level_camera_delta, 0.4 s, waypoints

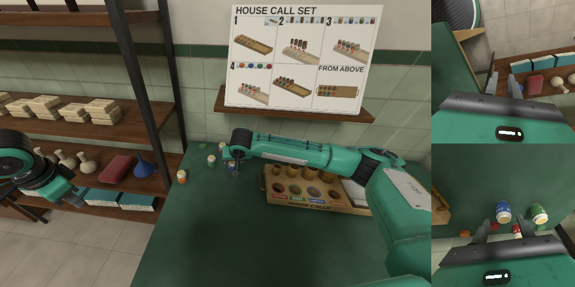R 79 530 505, -2 90 43, -100 -1 -3, 60. L -389 416 248, -1 99 13, -88 -7 47, 24. Base. Head -8 40. Camera 1415, 0 64 76, 100 0 0

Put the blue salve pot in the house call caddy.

R498520508500500500500 L500500500 B500500500
